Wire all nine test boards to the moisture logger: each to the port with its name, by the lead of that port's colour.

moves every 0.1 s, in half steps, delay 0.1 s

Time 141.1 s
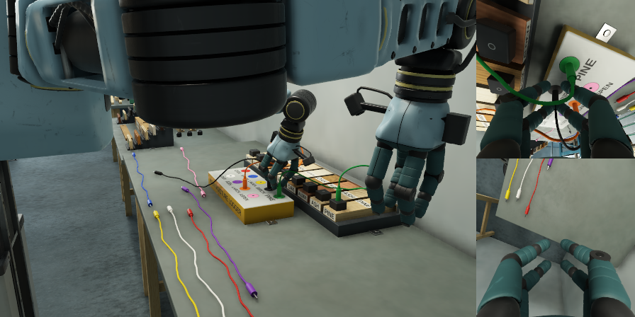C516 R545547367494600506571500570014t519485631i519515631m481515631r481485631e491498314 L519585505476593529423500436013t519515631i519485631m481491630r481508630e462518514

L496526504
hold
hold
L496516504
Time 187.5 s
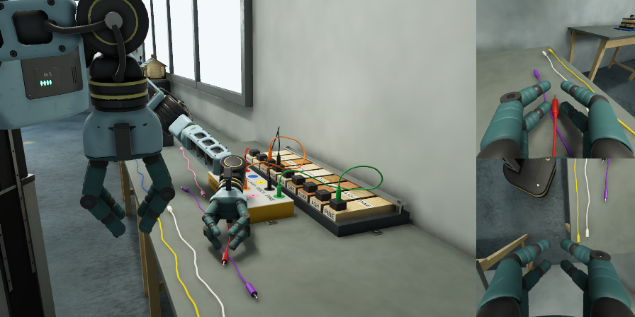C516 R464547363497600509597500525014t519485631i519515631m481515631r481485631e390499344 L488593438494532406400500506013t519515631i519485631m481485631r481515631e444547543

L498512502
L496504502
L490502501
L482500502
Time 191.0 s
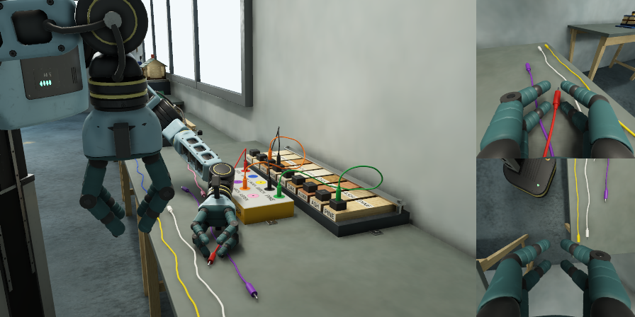C516 R464547363498600509597500525014t519485631i519515631m481515631r481485631e390499344 L482597439496532405400500505013t519515631i519485631m481485631r481516631e440549545

Lm500518493r500481493
Lm500516494r500483494
Lm498509497r498491497
Lm498509497r498491497
Lm498509496r498491497
hold
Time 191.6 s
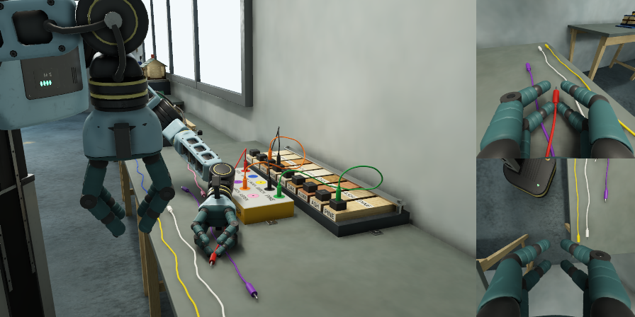C516 R464547363498600508597500525014t519485631i519515631m481515631r481485631e390499344 L483597439496532405400500505013t519515631i519485631m481491630r481509630e440549545

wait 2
L498494502
L498482502
L498462502500502500500e518478518
L498440500502504500500
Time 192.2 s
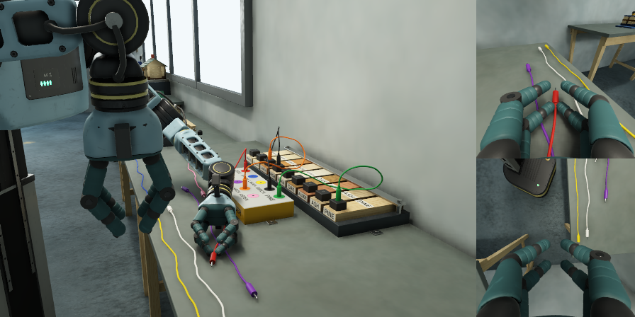C516 R464547363497600509597500525014t519485631i519515631m481515631r481485631e390499344 L482596439496533406400500505013t519515631i519485631m481491630r481509630e440549546

L500414500512516499500
L502394500522528498500
L506380505531542495500
L509376509537548491500
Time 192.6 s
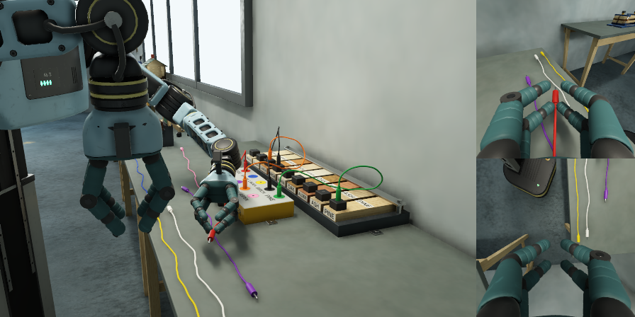C516 R464547363498600508597500525014t519485631i519515631m481515631r481485631e390499344 L482582438487540409401500515013t519515631i519485631m481491630r481509630e448540550

L514380519539550488500
L520386526540552486500e564398458
L525396534538552483500
L528404543536554481500
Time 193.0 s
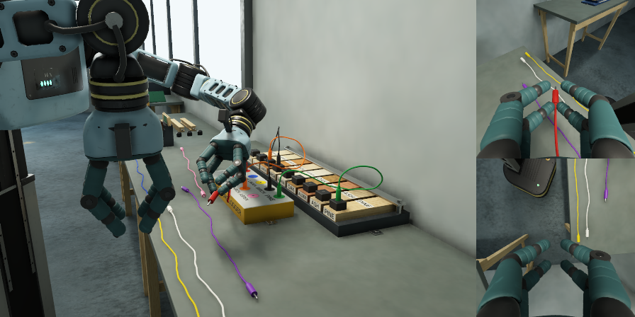C516 R464547363497600508597500525014t519485631i519515631m481515631r481485631e390499344 L485562442466560427410501543013t519515631i519485631m481491630r481509630e460523547

L531416551534552479500
L535426560533552475500
L540440566531552473500
L541450572529554471500
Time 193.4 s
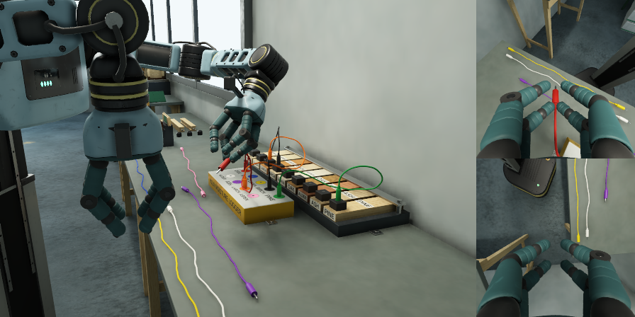C516 R464547363497600508597500525014t519485631i519515631m481515631r481485631e390499344 L491549451457577453426501568013t519515631i519485631m481491630r481509630e467509539

L543462576527554468500
L543472580525554466500e506446480
L544482583523552464500
L546488585520552464500
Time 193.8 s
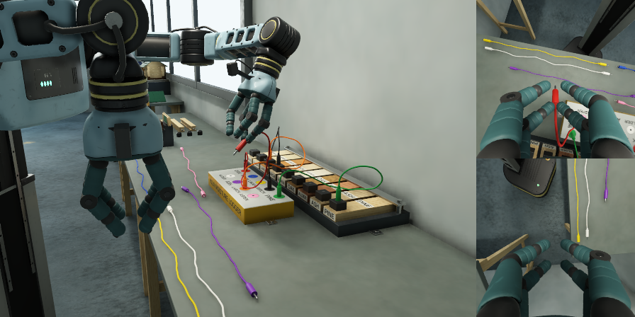C516 R464547363497600509597500525014t519485631i519515631m481515631r481485631e390499344 L498543464463590478451501587013t519515631i519485631m481491630r481509630e468500534

L548494589516552461500
L548500591514552461500
L549504593510552459500
L549508595508552459500
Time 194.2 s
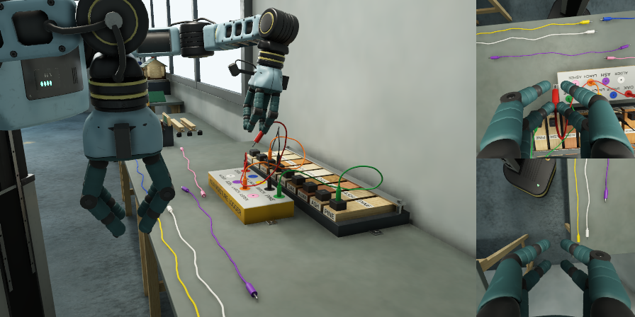C516 R464547363497600509597500525014t519485631i519515631m481515631r481485631e390499344 L507543479480598495479501598013t519515631i519485631m481491630r481509630e468495538

L553512597504552458500e479494574
L555514600500552460500e475498578
L557520602498552460500e466506585
L560526604494552459500e460516587
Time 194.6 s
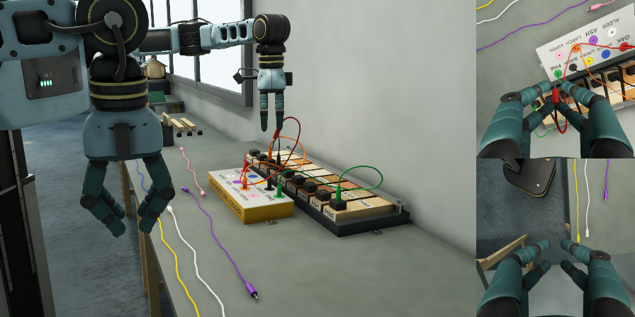C516 R464547363497600509597500525014t519485631i519515631m481515631r481485631e390499344 L518545495504600499510501599013t519515631i519485631m481491630r481509630e464493551

L562540608492550461500e454522586
L560556604489550463500
L548578583489542467500
L531592557488532475500
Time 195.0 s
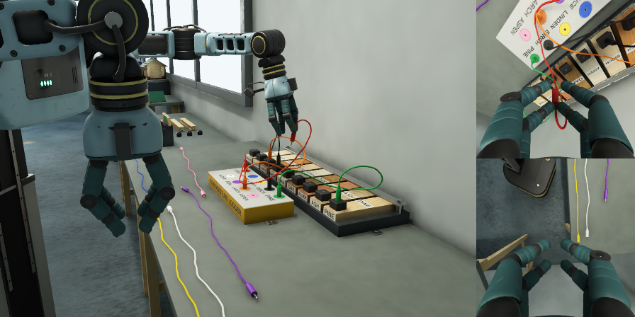C516 R464547363497600509597500525014t519485631i519515631m481515631r481485631e390499344 L529553512524596489540500592013t519515631i519485631m481491630r481509631e457497566

L515590530492520483500
L505576513
L500556504
L496536500
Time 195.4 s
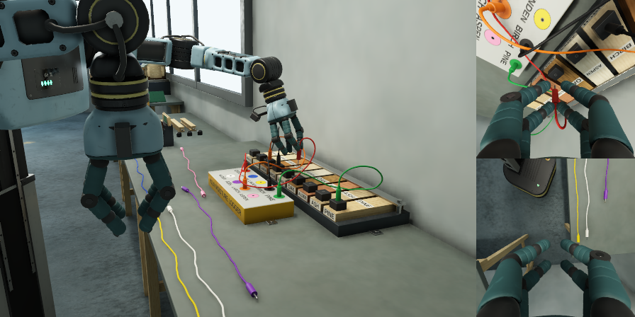C516 R464547363497600508597500525014t519485631i519515631m481515631r481485631e390499344 L533567518532593481551500586013t519515631i519485631m481491630r481509631e453503571

L496520500
L496510500
L498506500
hold
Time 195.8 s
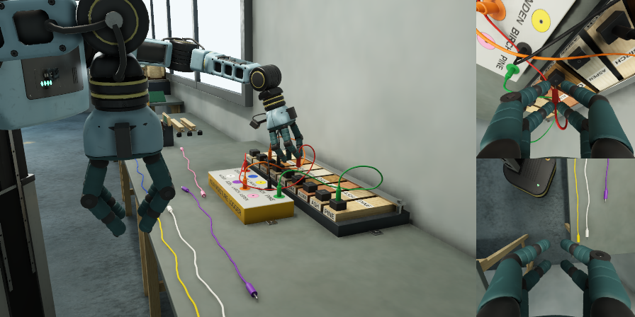C516 R464547363497600508597500525014t519485631i519515631m481515631r481485631e390499344 L532571518532593481550500586013t519515631i519485631m481491630r481509631e453505571

hold
hold
hold
L502508502
L504516504
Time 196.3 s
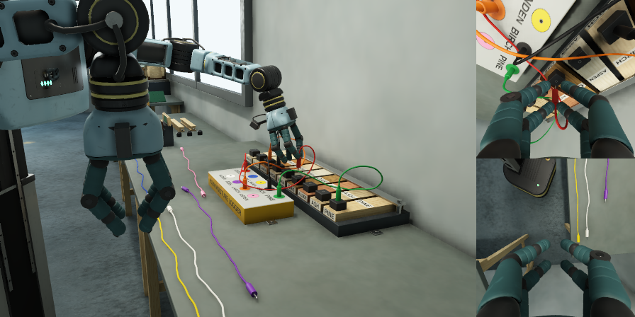C516 R464547363497600508597500525014t519485631i519515631m481515631r481485631e390499344 L532572517532593481550500586013t519515631i519485631m481491630r481509631e453505571

L504518504
L502514502
L498512502
L498510500
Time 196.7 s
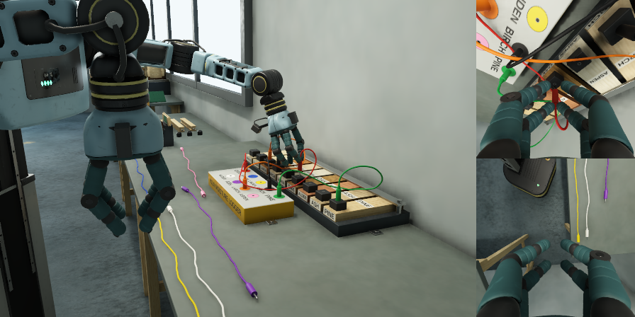C516 R464547363497600508597500525014t519485631i519515631m481515631r481485631e390499344 L533575518532593481550500586013t519515631i519485631m481491630r481509631e453506570

L498508500
L498508500
L498508502
hold
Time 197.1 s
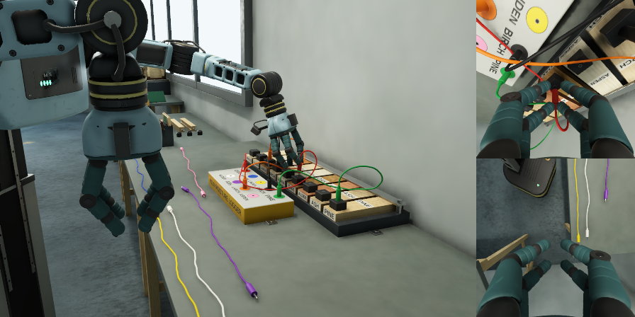C516 R464547363498600508597500525014t519485631i519515631m481515631r481485631e390499344 L533576518532593481550500586013t519515631i519485631m481492630r481509631e453507569

hold
hold
L496504500
L494508499
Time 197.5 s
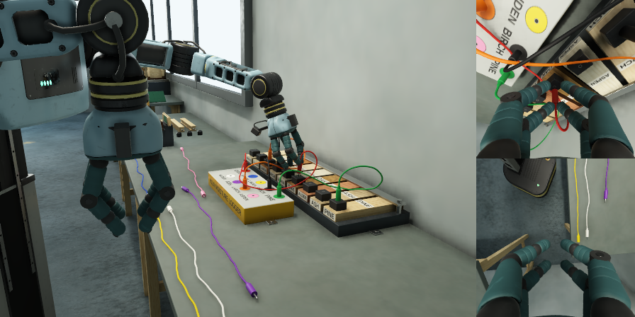C516 R464547363497600508597500525014t519485631i519515631m481515631r481485631e390499344 L533576518532593481550500586013t519515631i519485631m481492630r481509631e453507570

L494512499
L496516502
L498518502
L498520502
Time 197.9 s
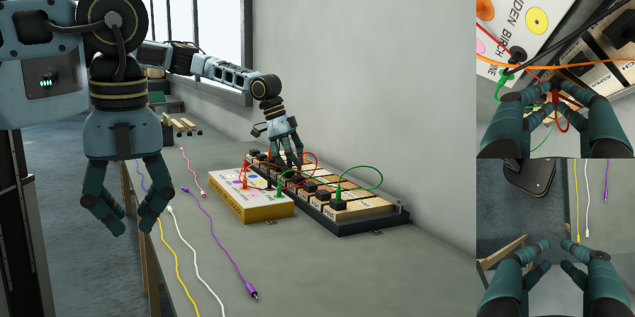C516 R464547363498600508597500525014t519485631i519515631m481515631r481485631e390499344 L533577518532593481550500586013t519515631i519485631m481492630r481509631e453508570

L496524502
L498526502
L498528502
L498528502
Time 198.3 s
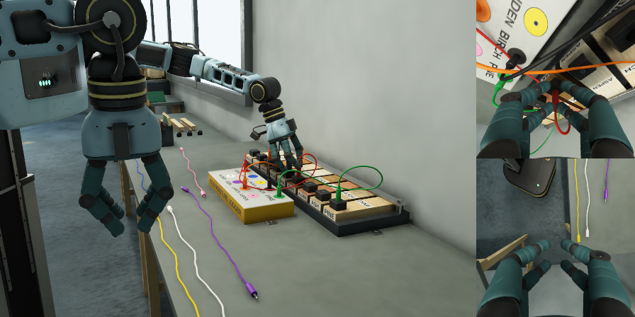C516 R464547363498600509597500525014t519485631i519515631m481515631r481485631e390499344 L533579518533592481550500586013t519515631i519485631m481491629r481509630e453509569

L498528502
L500526502
L500518502
L500510502
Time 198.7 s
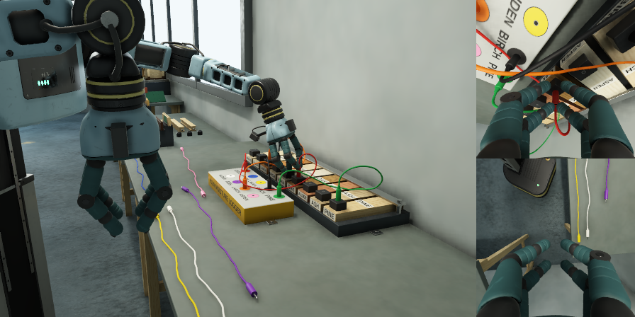C516 R463547363498600509597500525014t519485631i519515631m481515631r481485631e391499344 L533579518534592480550500586013t519515631i519485631m481492629r481509629e453509569

L500502502
L500496502e507492495
L500494502e507492495
L498494502e506488497
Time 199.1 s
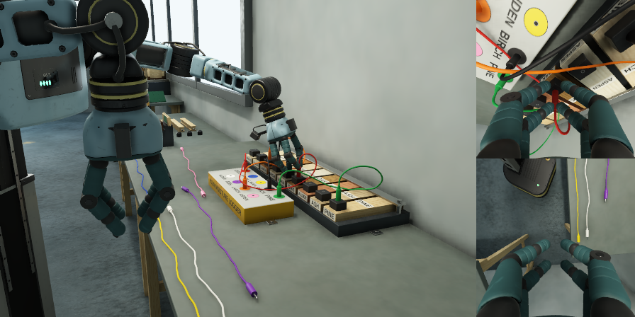C516 R464547363497600508597500525014t519485631i519515631m481515631r481485631e391499344 L533579518533593481550500586013t519515631i519485631m481491629r481508630e453509569

L498494500e504496496
L498496500
hold
hold
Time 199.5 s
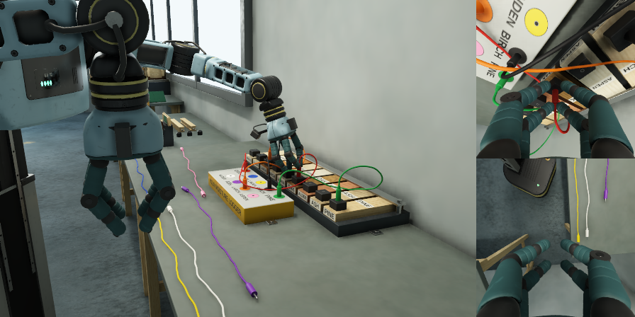C516 R464547363497600508597500525014t519485631i519515631m481515631r481485631e390499344 L533578518532593481550500586013t519515631i519485631m481491630r481509630e453507569

hold
Lm500493502r500508501
L498496500m500492502r500509501
L498486500m500491502r500510501
L498472502m500496500r500504500
L498446502m500499500r500500499
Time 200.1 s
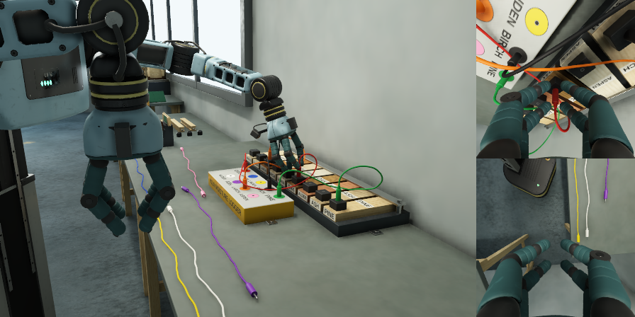C516 R464547363497600508597500525014t519485631i519515631m481515631r481485631e390499344 L533578518532593481550500586013t519515631i519485631m481485631r481516631e453507569

L498422502502498502500m500502500r500498500
L496406500505490509500r500498500
L492400495508480517500m500501500
L481402486511468527500
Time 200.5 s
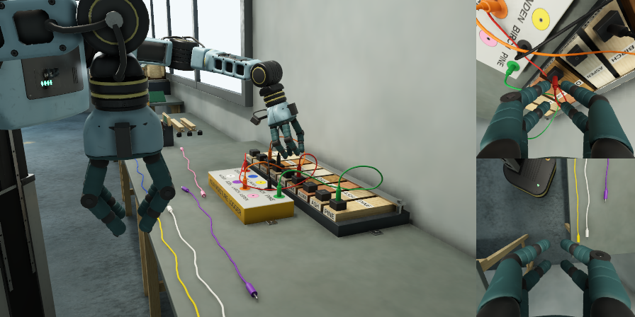C516 R464547363497600508597500525014t519485631i519515631m481515631r481485631e390499344 L533566518531593483549500587013t519515631i519485631m481484631r481516631e453503571

L470410477513458535500e537456453
L455424470514454540500
L443438464512452543500
L435452462510452545500
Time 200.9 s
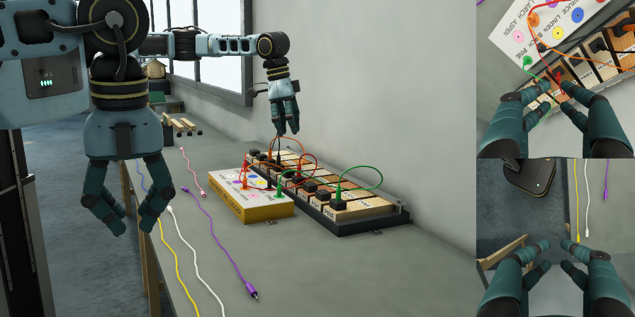C516 R464547363497600508597500525014t519485631i519515631m481515631r481485631e390499344 L528551515516598494529501596013t519515631i519485631m481485631r481515631e458497564

L435462462506450547500
L435472464504450547500
L435478464499450548500
L437484466495452548500
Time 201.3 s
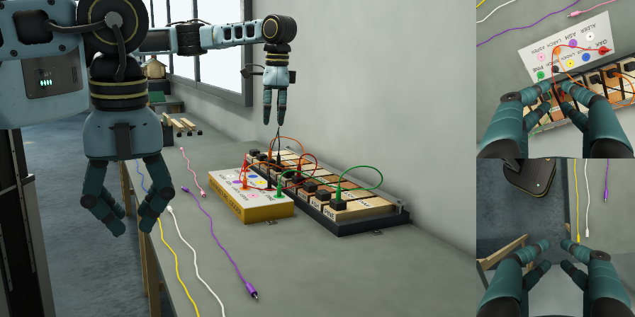C516 R464547363497600508597500525014t519485631i519515631m481515631r481485631e390499344 L517544509491600500500500600013t519515631i519485631m481485631r481515631e462494557

L437486466492450545500
Re504500500 L439490468488450543500e500512498
L439492470486448541500e495516514
L440494472482448540500e487518527
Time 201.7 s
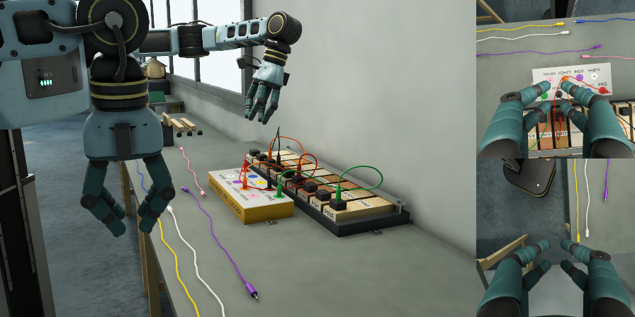C516 R464547363497600509597500525014t519485631i519515631m481515631r481485631e390499344 L506541502467594490471500596013t519515631i519485631m481485631r481515631e463495554

L442496474480446538500
L442498474479446534500
L442500476477444532500
L442502476473444530500
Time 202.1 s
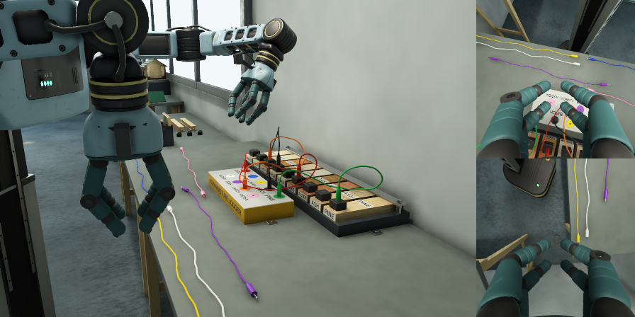C516 R464547363497600509597500525014t519485631i519515631m481515631r481485631e390499344 L496540497454583468443500582013t519515631i519485631m481485631r481515631e460498561

L440504478471442525500
L440506480472442523500
L440506480472442519500
L440510480470440517500
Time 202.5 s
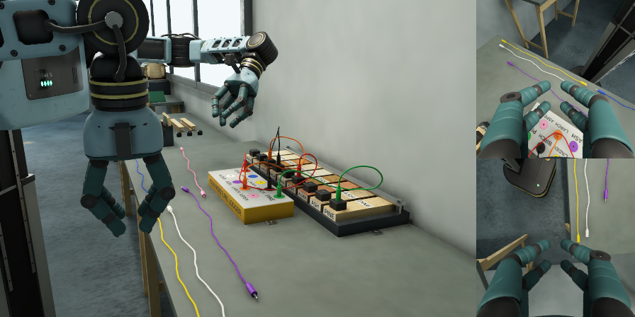C516 R464547363497600509597500525014t519485631i519515631m481515631r481485631e390499344 L487540492458569442419501559013t519515631i519485631m481485631r481515631e451503573

L438514480469440513500
L436522480469440511500
L435526482469440509500
L441534482471444505500
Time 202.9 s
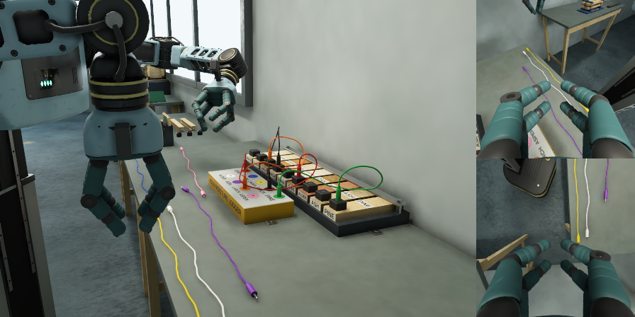C516 R464547363497600509597500525014t519485631i519515631m481515631r481485631e390499344 L477542488477555419404501528013t519515631i519485631m481485631r481515631e435504586

L451540487474448504500
L465542493480458502500
L478540498486468501500
L490526501492480499500
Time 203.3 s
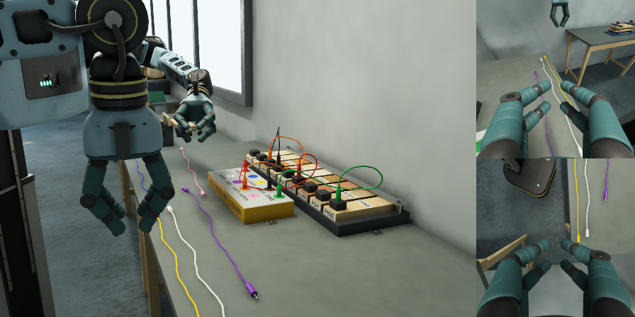C516 R464547363497600509597500525014t519485631i519515631m481515631r481485631e390499344 L469548485502540409400500498013t519515631i519485631m481485631r481515631e422502592

L496514502
hold
hold
hold
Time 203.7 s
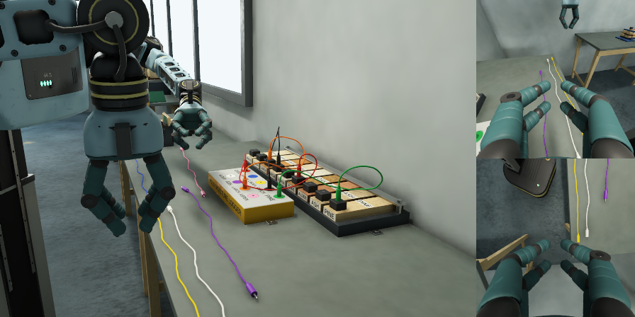C516 R464547363497600508597500525014t519485631i519515631m481515631r481485631e390499344 L468552485510537408401500489013t519515631i519485631m481485631r481515631e420502593

hold
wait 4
Le500502498
Le500504498
Le500504498
